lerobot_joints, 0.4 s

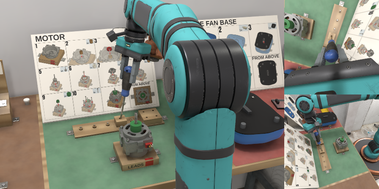R joints 18 8 89 11 90 53, 697 -162 170, -7 22 -97, 95 32 0, 33. Camera -180 280 655, 76 -43 -49, -48 -88 2
{"j1.pos": 17.8, "j2.pos": 8.4, "j3.pos": 89.5, "j4.pos": 10.6, "j5.pos": 89.7, "j6.pos": 52.6, "grip.pos": 30}

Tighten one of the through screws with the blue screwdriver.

{"j1.pos": 15.8, "j2.pos": 6.7, "j3.pos": 89.2, "j4.pos": 7.0, "j5.pos": 88.6, "j6.pos": 54.9, "grip.pos": 1}
